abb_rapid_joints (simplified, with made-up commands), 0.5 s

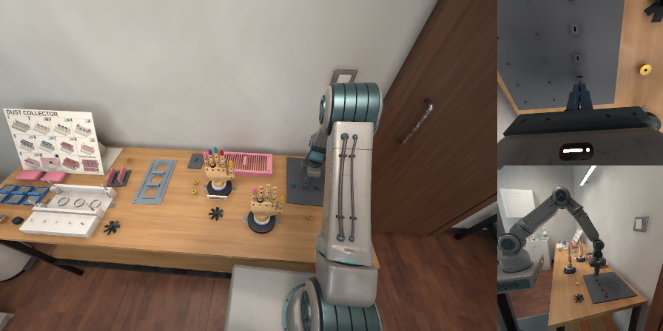R joints -1 46 -9 102 12 33 76, 575 -45 64, 0 1 -100, -100 2 0, 2. Torso joints 555. Base. Camera 2 158 785, 66 7 -75, 10 -99 0
MoveAbsJ [-1.4,46.2,-8.7,102.0,12.2,32.8,76.1], v10, fine, tool0;
g_MoveTo 2.1;
Set_torso [555.5];
Set_base [0.0,0.0,0.0];

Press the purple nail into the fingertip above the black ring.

MoveAbsJ [-4.5,38.9,-10.1,106.3,11.4,35.7,77.8], v150, fine, tool0;
g_MoveTo 0.1;
